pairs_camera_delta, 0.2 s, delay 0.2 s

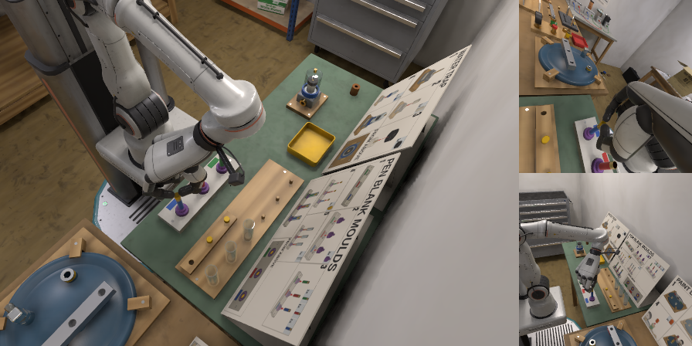R -194 50 780, -11 52 85, -98 8 -18, 0, tips 24 51 155, 27 79 157, 10 64 89, -14 61 79, -31 59 73. Camera 802, 6 -52 -85

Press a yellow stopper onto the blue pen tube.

position x=+1 y=-1 z=-1 rotation rx=+0.0 ry=-0.1 rz=+0.0 thumb thumb_x=+2 thumb_y=+10 thumb_z=-5 index index_x=+1 index_y=-10 index_z=-6 middle middle_x=+0 middle_y=+0 middle_z=+0 ring ring_x=+0 ring_y=+0 ring_z=+0 little little_x=+1 little_y=+0 little_z=+1
